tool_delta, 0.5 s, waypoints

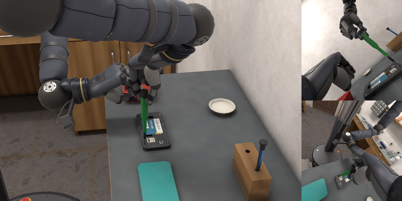R -14 466 708, 0 100 1, -73 -1 69, 1, tips 14 37 124, 16 62 125, 7 45 63, -10 43 56, -22 42 51. L -18 528 823, 85 49 20, -51 86 5, 0, tips 21 -44 81, 17 -48 124, 6 -44 74, -10 -40 66, -23 -38 60. Base. Camera 1489, 0 56 83, 100 1 0

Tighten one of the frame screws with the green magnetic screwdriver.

R502499503500500528499t503519493i503482493m500500500r500499500l501499501 L501500500t500500500i500500501m500500501r500500500l500500500 B500500500
